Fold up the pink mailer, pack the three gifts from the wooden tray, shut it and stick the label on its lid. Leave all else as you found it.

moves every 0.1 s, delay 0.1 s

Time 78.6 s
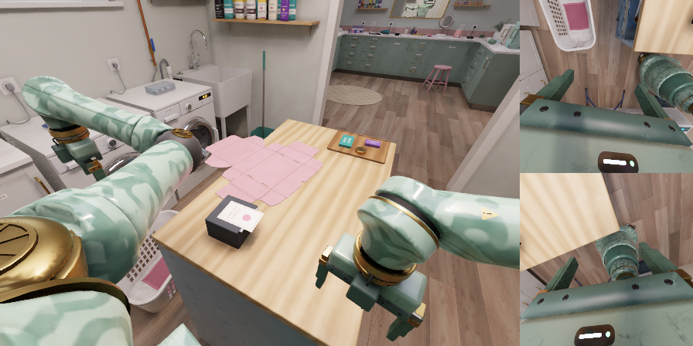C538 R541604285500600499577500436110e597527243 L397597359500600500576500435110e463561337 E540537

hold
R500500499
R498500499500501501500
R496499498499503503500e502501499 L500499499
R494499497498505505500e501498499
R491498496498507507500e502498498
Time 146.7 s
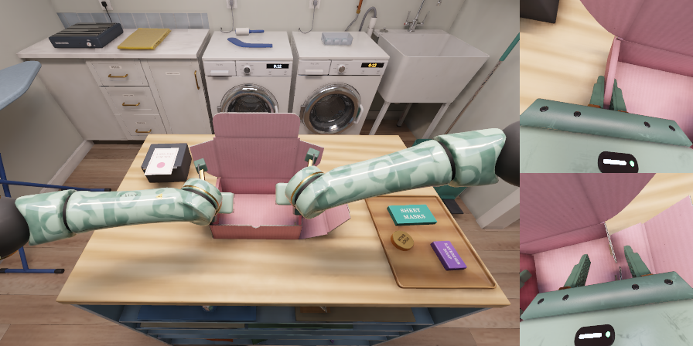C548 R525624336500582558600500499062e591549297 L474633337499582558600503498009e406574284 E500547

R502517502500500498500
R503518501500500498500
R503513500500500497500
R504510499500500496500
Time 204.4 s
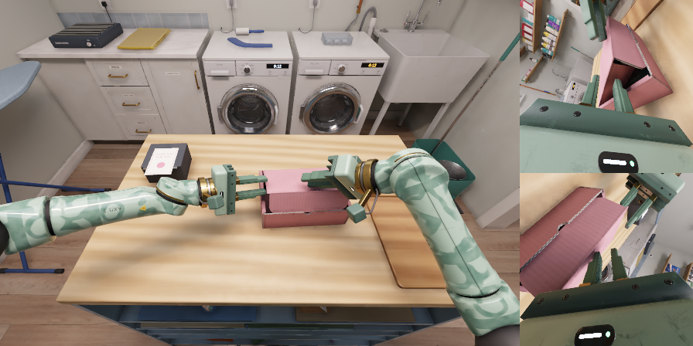C548 R530603332432558545434425496018e597605251 L506610334592525531491590457026e398571279 E500547

R502512495499498500500 L467496491495498515500
R502513495 L459501501499487512500
R501513496 L450506509503477509500
R500513497 L445508512506472508500
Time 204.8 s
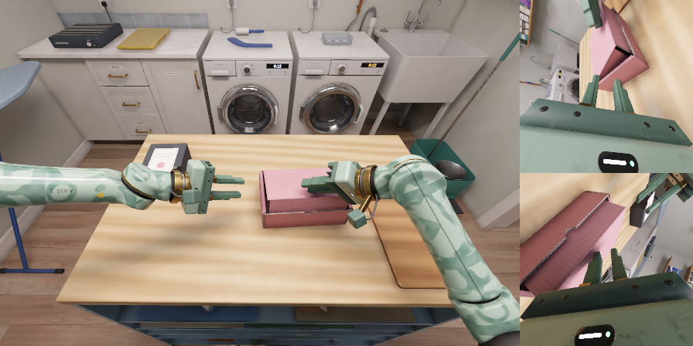C548 R530607331431558543435424496017e597606248 L489609331581545537476584451026e388550279 E500547

R500513498 L444508513506470508500
R500513498e494505492 L444507513506470507500
R500513499 L443506513507470507500
R500512499 L442507512507470508500
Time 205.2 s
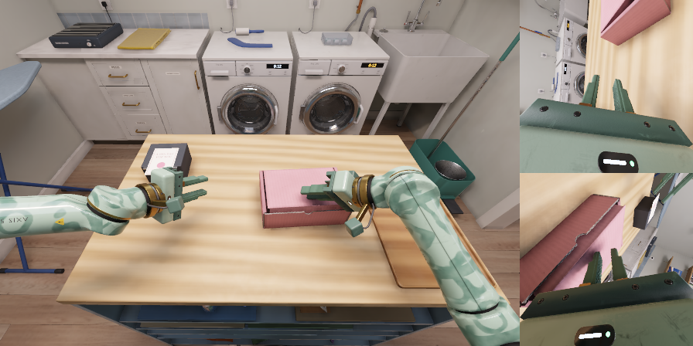C548 R530612330431558543434425496018e596608245 L469612336557549566486585450026e379555266 E500547

R500510500 L442507510507469508500
R500506500 L442506510507469507500
L446505508507472506500e502511497
L466503505504482504500
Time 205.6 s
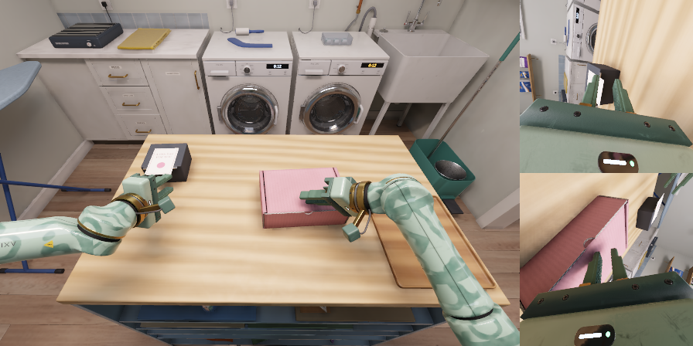C548 R530617330431558543435425496018e595609243 L441615341512544589499590456026e376561259 E500547

L488501502502493502500
hold
hold
hold
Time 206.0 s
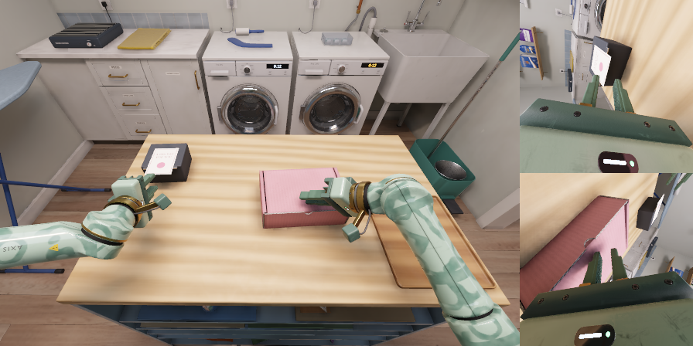C548 R530617330431558543434425496018e595609243 L432616342496540591502592460026e377562259 E500547

hold
L500500500
L500500501
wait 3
R500487500 L497505512503500501500
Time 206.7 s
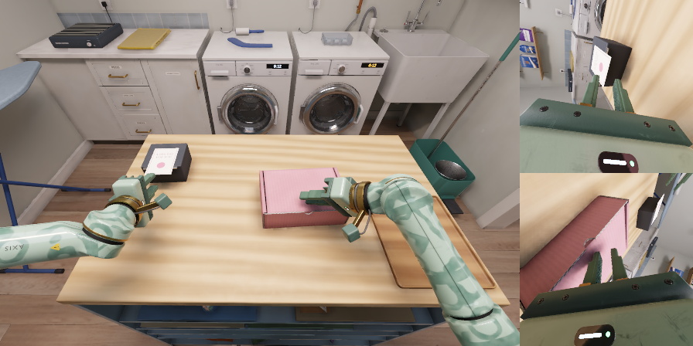C548 R530617330431558543434425496018e595609243 L432616342496540591502592460026e377562259 E500547

R500473500 L495511524505500501500
R500466500e508492516 L496510527504500501500
R500468499500499500500e507492515 L497506525503500500500
R500479499 L498503520
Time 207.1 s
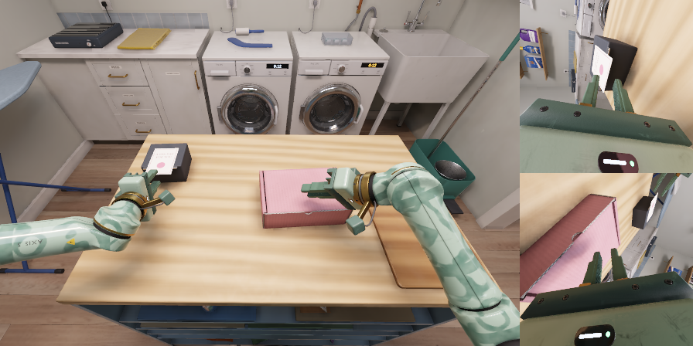C548 R530608330431558543434425496018e597607247 L431619350495536593501593464026e380565262 E500547

L500501514
L500500507
hold
hold
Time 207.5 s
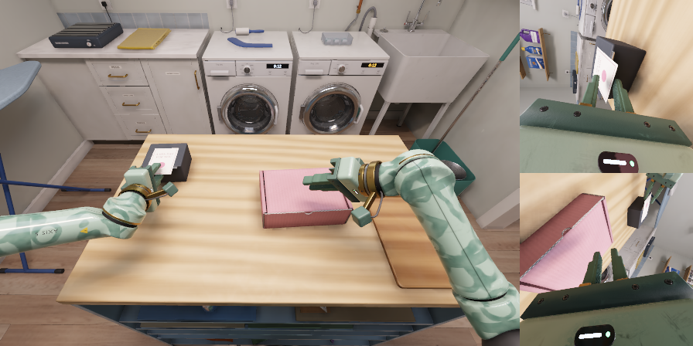C548 R530603330431558543434425495018e599605250 L430620357496534594501594466026e383566266 E500547

hold
hold
L500500499500500500474
hold
hold
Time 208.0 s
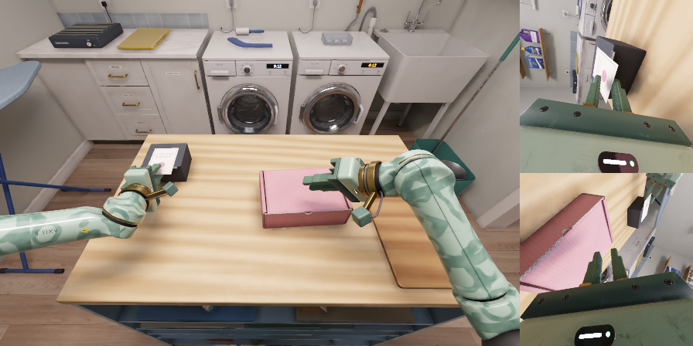C548 R530603330430558543434425495018e599605250 L430620357496534594501594466005e382566266 E500547

hold
hold
hold
R508500502498499495510 L500500498
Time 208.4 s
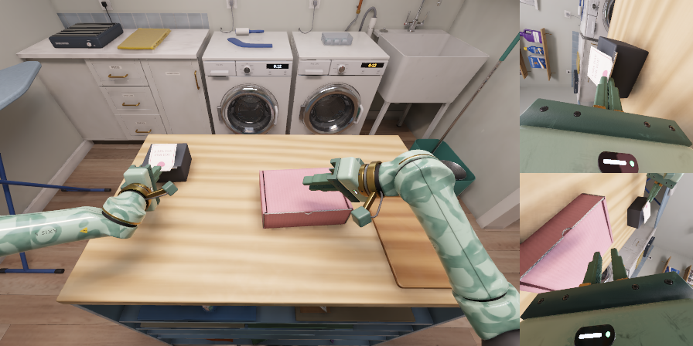C548 R530603330430558543434425495018e599605250 L430619357496533594502594467000e382566266 E500547

R517501504496498491500 L500495497
R521502504495498489500 L500490496
R520502503494497488500 L501486495
R521501503494497488500 L501481492
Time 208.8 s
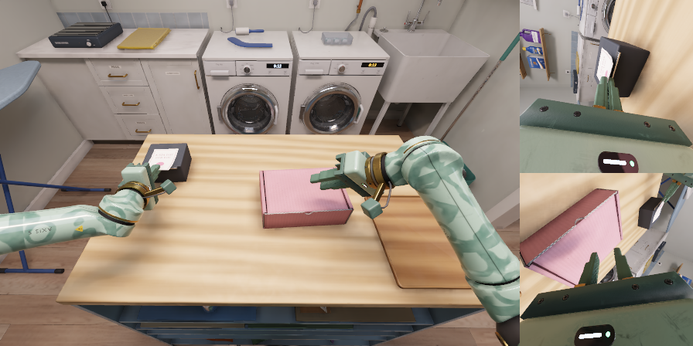C548 R537604331438569537425434498028e604600254 L430617356496534594502594466000e381565265 E500547

R521501504494497488500 L503476492500501500500e493487496
R521501504495498489500 L515468493500505500500e494484499
R521502504495498489500 L529463493500509500500e496484502
R521502503494497488500 L538464494500512500500e500486506
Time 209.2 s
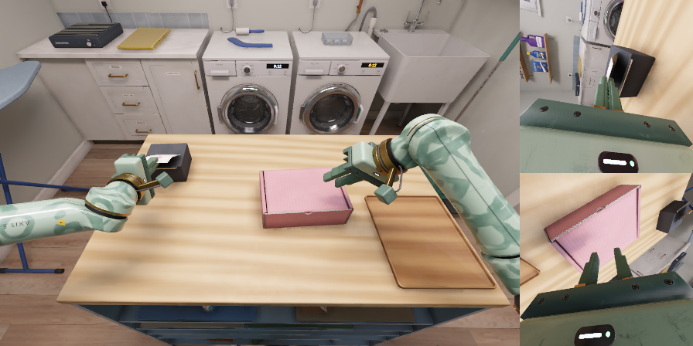C548 R545604333448580529416446499028e609591262 L433607353499534594500594466000e379560263 E500547

R521500504494497488500 L543469494500514500500
R521500504495497489500 L547481495500520500500
R521501504495498489500 L551492495500527500500
R522501503494498488500 L556498494500531500500
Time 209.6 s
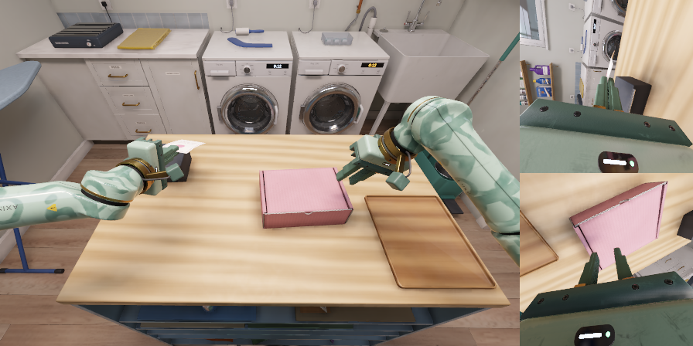C548 R554605335461590521408461499028e612584268 L451595351519535592493594466000e379555266 E500547

R521500503494497488500 L559501493500531500500e512493518
R521500504495497489500 L560501492500531500500e516492522
R522500504495498489500 L560501491500532500500e520492525
R521499503494498488500 L560501490500532499500
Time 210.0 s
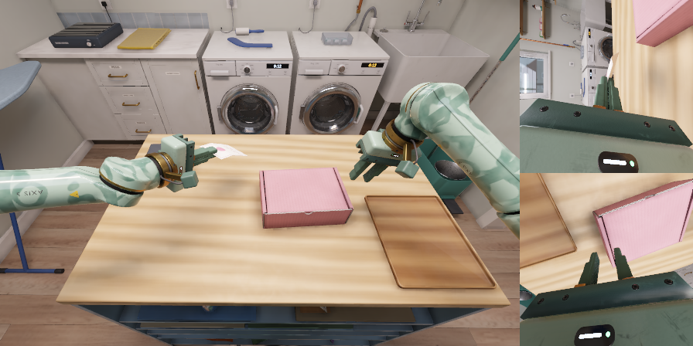C548 R564606337479597511402479497028e613577272 L479595348561535571477594474000e384552273 E500547

R521499504494497488500 L559501490500531500500
R521500504495497489500 L558500490500531500500
R520500503495498490500 L556501489499531500500
R513499501497499493500 L550502489499531500500
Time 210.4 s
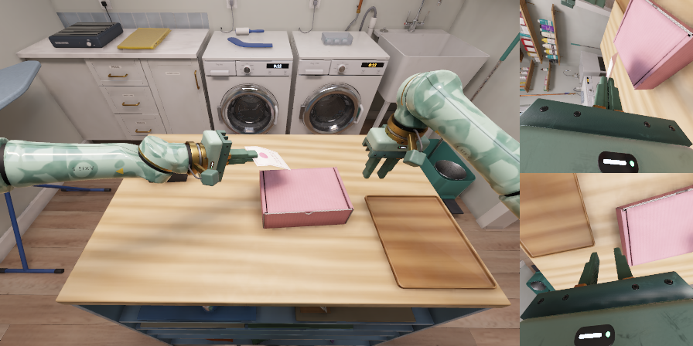C548 R573606338495600502400495494028e613571277 L504594343587534536468594487000e397550285 E500547

L543505491500528500500
L541514495500517500500
L539522498
L525517499
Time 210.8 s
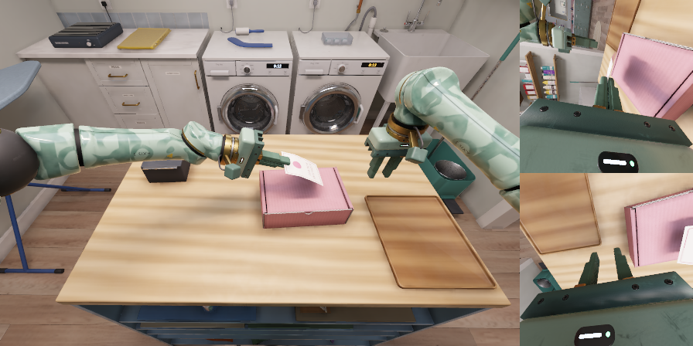C548 R575605339500600500400500494028e612569278 L521597341594534507466594497000e415552296 E500547

hold
hold
L499500499500500500500
R500500500
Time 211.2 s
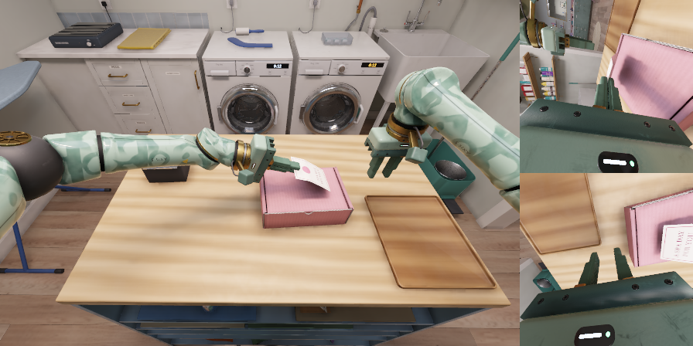C548 R575605339500600500400500494028e612569278 L527602341594534506466594497000e421556297 E500547

hold
hold
hold
L499499499
hold
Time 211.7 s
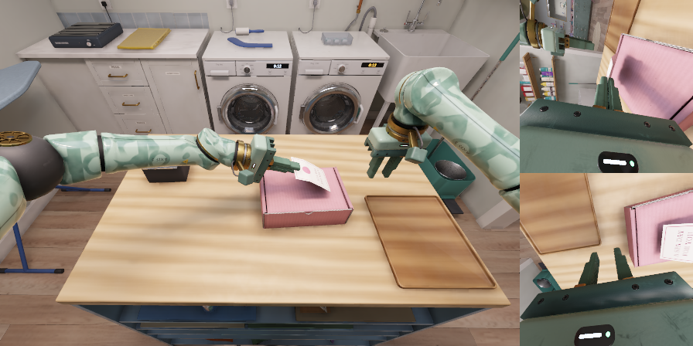C548 R575605339500600500400500494028e612569278 L528602340594534506466594497000e421556297 E500547

hold
hold
L499505500
L499510500
L499512499
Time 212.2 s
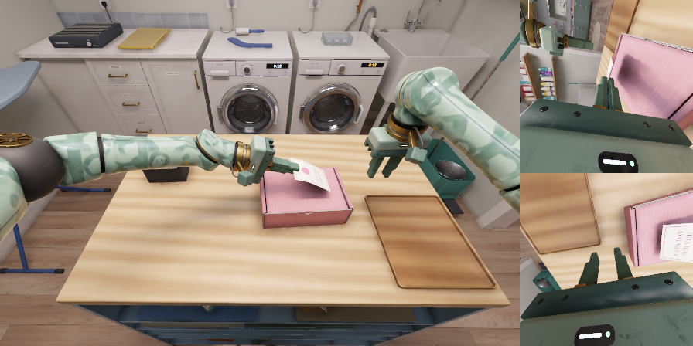C548 R575605339500600500400500494028e612569278 L527603340594534506466594497000e421556297 E500547

L499511500
L497513500
R497500500 L494515499
R482503501 L492516499
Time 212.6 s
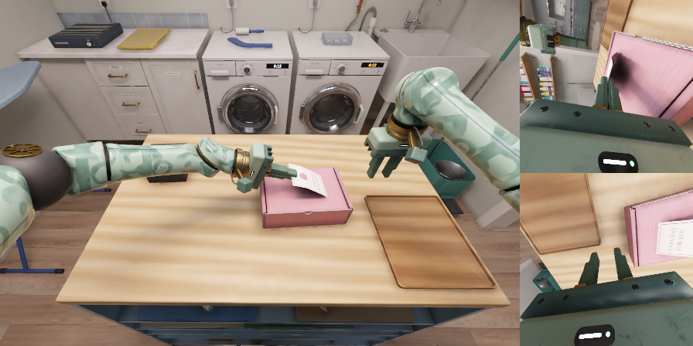C548 R575605339500600500400500494028e612569278 L527608341594534506466594498000e422560296 E500547

R465505502 L492516499
R457506502e475507515 L493516499
R457506502e473508514 L494514499
R457506502 L498508499
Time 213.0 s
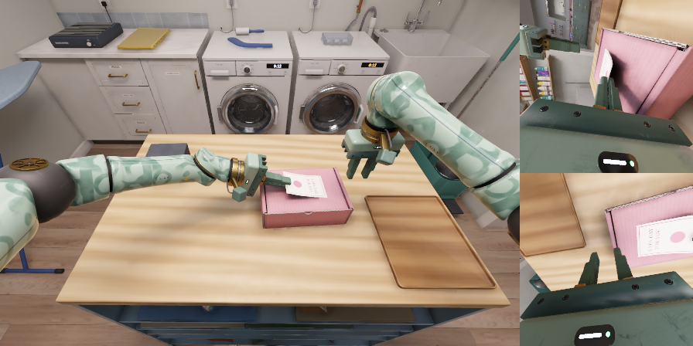C548 R561608340500600500400500494028e606570283 L523616340594534506466594497000e422565294 E500547

R457506502
R458508502
R461511502
R472518501
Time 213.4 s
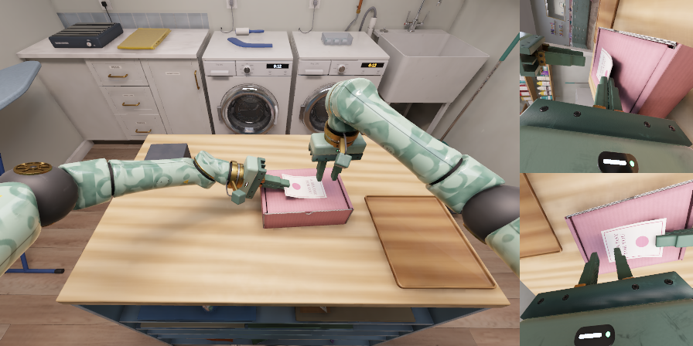C548 R545611340500600500400500494028e593573289 L523618340594534506466594497000e422567294 E500547

R484523501
R494521500
R499515499
R500507500
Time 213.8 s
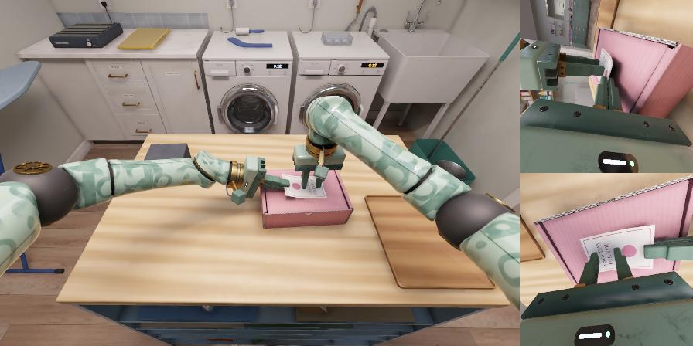C548 R536620341500600500400500494028e586578289 L523618340594534506466594498000e422567294 E500547

hold
R501503499
hold
L500498499500500499510
L500496500
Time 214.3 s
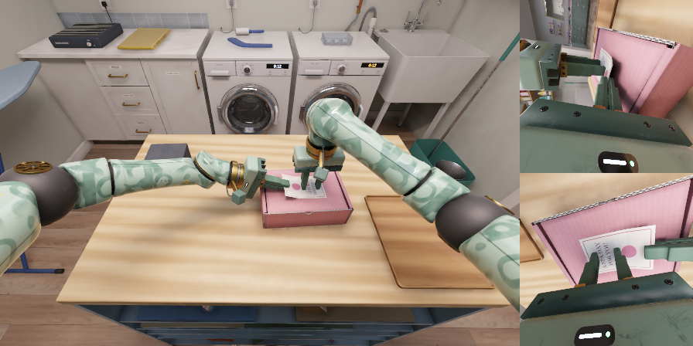C548 R536620341499600500400499494028e586578289 L523618340593535506465594498000e422567294 E500547

L497496500
L488495500
R501499501 L477492498
R502494504 L465480493
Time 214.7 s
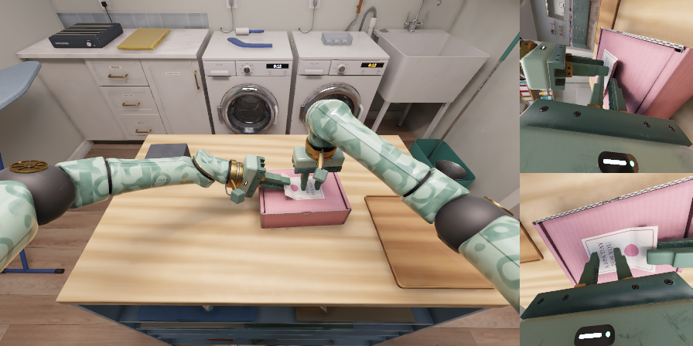C548 R536621341499600501400499494028e585579288 L521616340594534506466594498010e420566293 E500547

R502488508e496495505 L458470487
R503490512 L456465485
R503497514 L459467485
R502506510 L475479490
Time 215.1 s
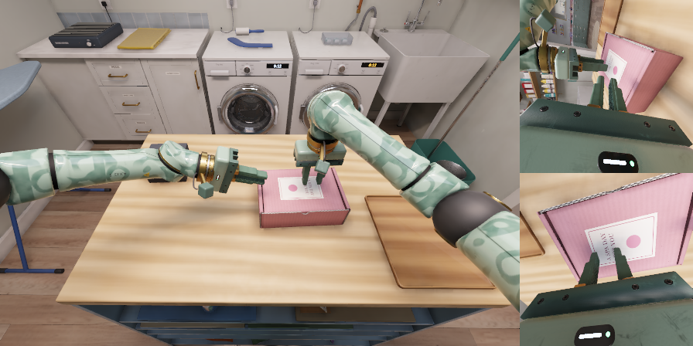C548 R537618343500600500400500494028e584577290 L507607337594534507466594497010e403557288 E500547

R501511503 L491492496
R501509500
R500501498
R501494492
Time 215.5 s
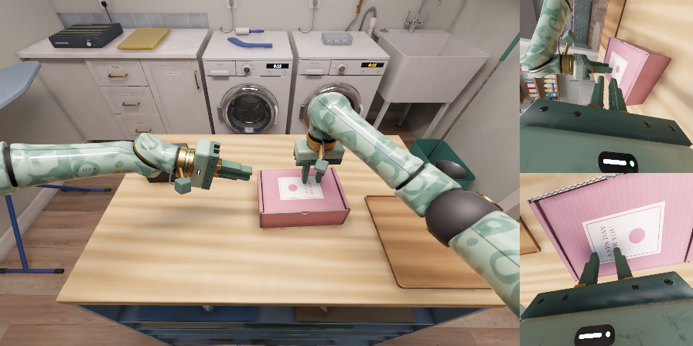C548 R537621347500600500400500494028e582578290 L498600334594534507466594497010e396552285 E500547

R501489484
R502491474
R502498469
R501506479
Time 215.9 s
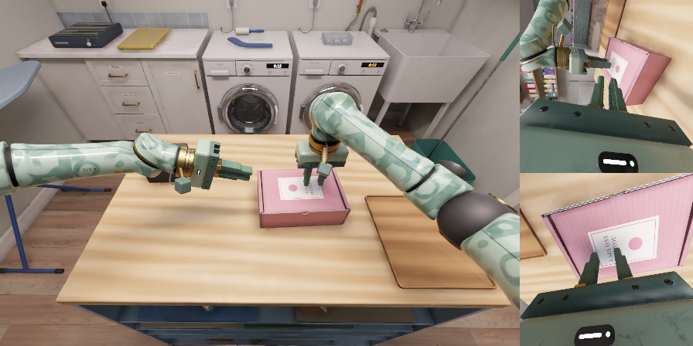C548 R538618340500600501400500494028e587577288 L498600334594534506466594497010e397552285 E500547

R500511493
R500509499
R499502499
R492493499
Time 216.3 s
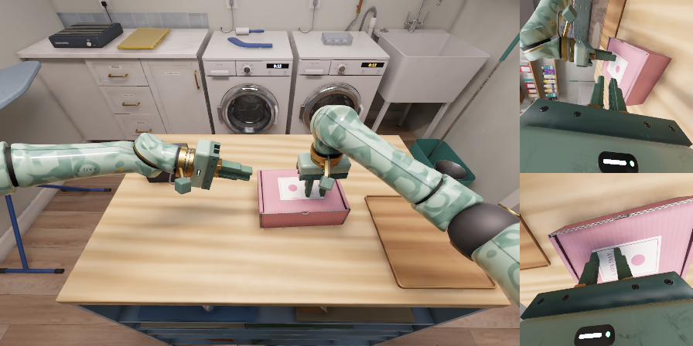C548 R538621335500600500400500494028e590580286 L498600334594534506466594497010e397552285 E500547

R483487498
R473490497
R468498498e475501507 L500500499
R478507498
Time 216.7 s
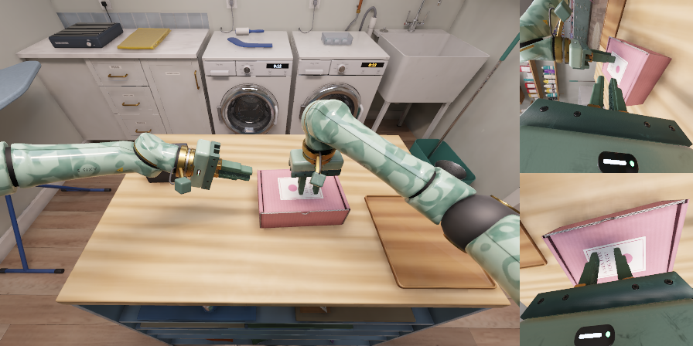C548 R533618335500600501400500494028e586578289 L498600334594534506466594497010e396552285 E500547

R492511499
R500509499
R501501501
R500493507
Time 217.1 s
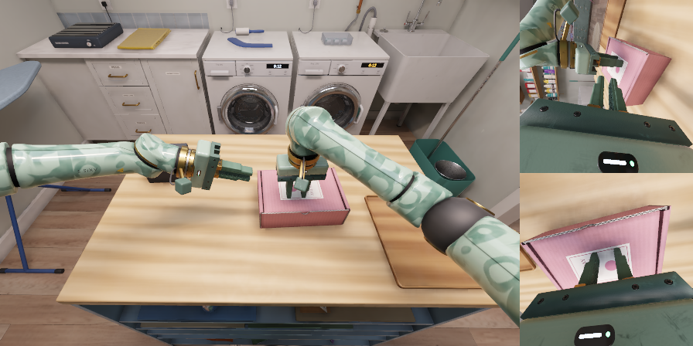C548 R526621334500600500400500494028e581580289 L498600334594534506466594497010e397553285 E500547

R499487516
R498490525
R498498529
R499507519
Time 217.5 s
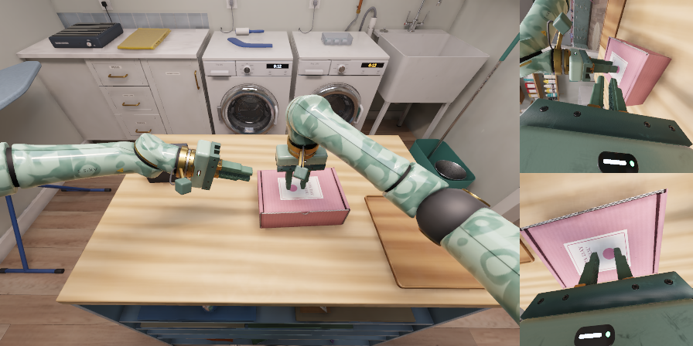C548 R525618339500600500400500494028e577577292 L498600334594534506466594497010e397553285 E500547

R500511507
R500508500
hold
R500501499
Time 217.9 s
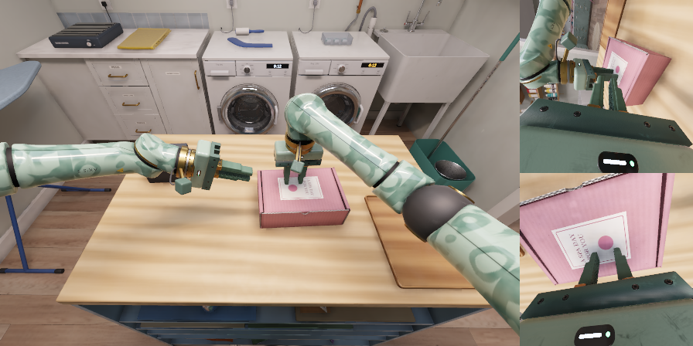C548 R525621346500600500400500494028e573577292 L498600333594534506466594497010e397553285 E500547

hold
hold
R506480498 L497496500500500500530
R514460495 L494492499
R530460491 L494489499
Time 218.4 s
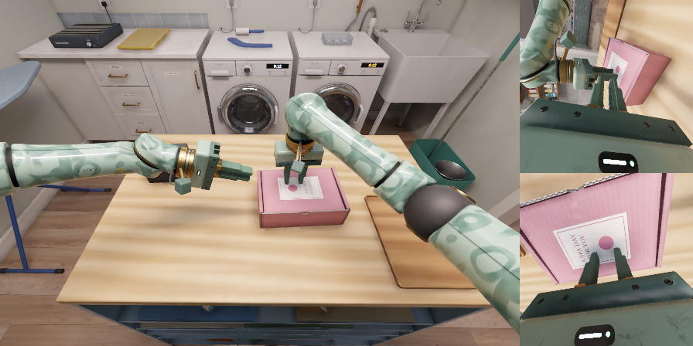C548 R525620346500600500400500494028e574576293 L498600333594534506466594497010e396552285 E500547

R545473487 L494489499
R553481486 L494490499
R553483486 L494490499
R553483485e543491482 L494490499
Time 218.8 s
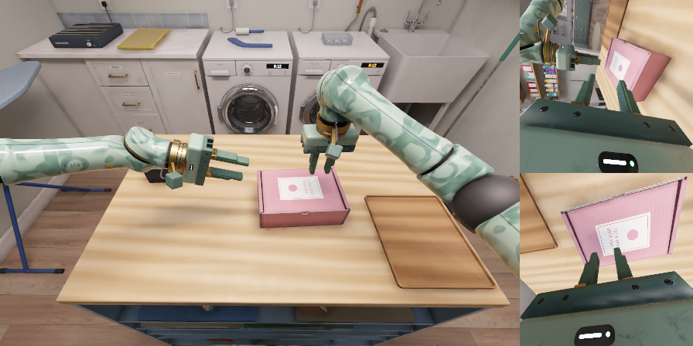C548 R542605341500600501400500494028e592569291 L495595333594534506466594497040e394549283 E500547

R553483484 L493491499
R554483485 L494490499
R550484486 L495491499
R532490490 L496494499
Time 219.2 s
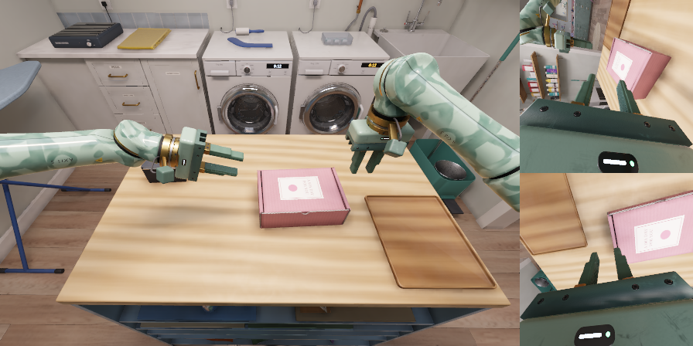C548 R562599336499600501400500494028e610565282 L492592333594534506466594497040e392546282 E500547

hold
hold
hold
hold
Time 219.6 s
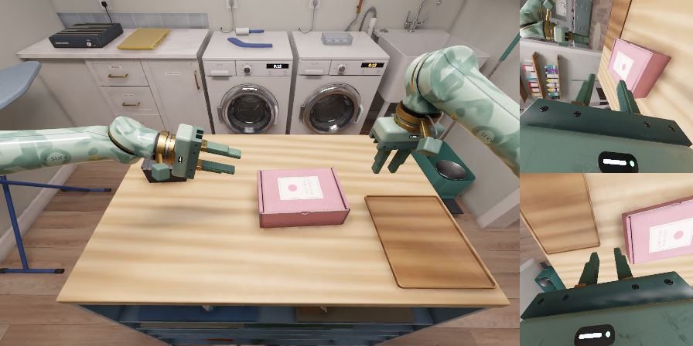C548 R573596333499600501400499494028e616563278 L491590333594534506466594497040e391546281 E500547

hold
L501500499
R501499500
L501499500
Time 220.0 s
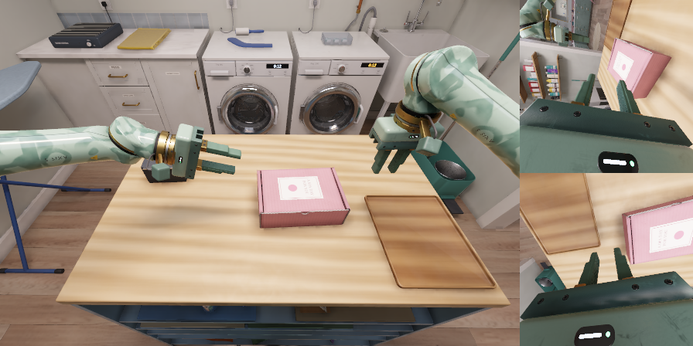C548 R573596333500600500400500494028e615563278 L491590333594534506466594497040e391546281 E500547

hold
R500500499
hold
hold
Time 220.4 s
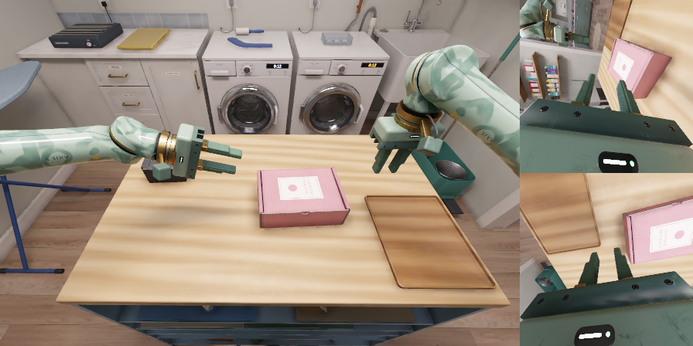C548 R573596333500600500400500494028e616563278 L492590333594534506466594497040e391546282 E500547

hold
hold
L500500499
hold
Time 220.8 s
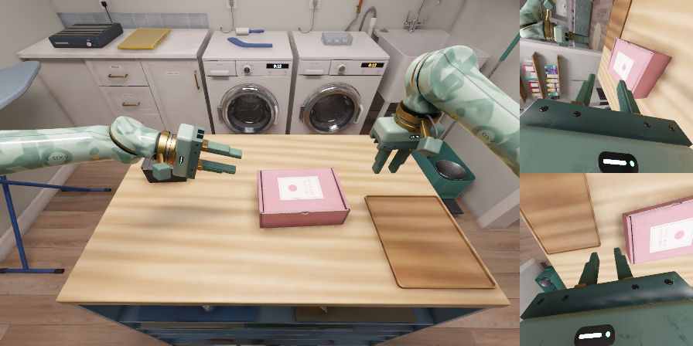C548 R573596333500600500400500494028e616563278 L492590333594534506466594497040e391546282 E500547

hold
hold
hold
hold
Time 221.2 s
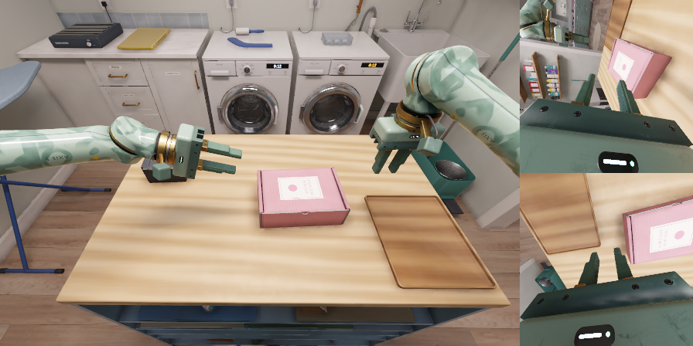C548 R573596333500600500400500494028e616563278 L492590333594534506466594497040e391546282 E500547

done
